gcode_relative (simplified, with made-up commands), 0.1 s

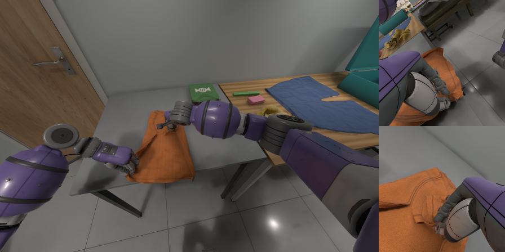R 599 -7 821, 6 7 -100, 97 21 8, 0, tips 15 41 123, 21 54 125, 4 55 124, -13 51 122. L 411 162 828, -6 -10 -99, 13 98 -11, 0, tips 15 -39 124, 21 -55 125, 4 -54 125, -13 -50 121. Base. Head -11 47. Camera 173 -16 1284, 67 -14 -73, -20 -98 0

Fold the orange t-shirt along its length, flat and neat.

T1 G91 G1 X0.8 Y1.1 Z0.0 A0.0 B0.0 C-0.7 S0.0
T2 G91 G1 X-2.0 Y-3.1 Z3.0 A1.0 B-0.2 C0.5 S0.0
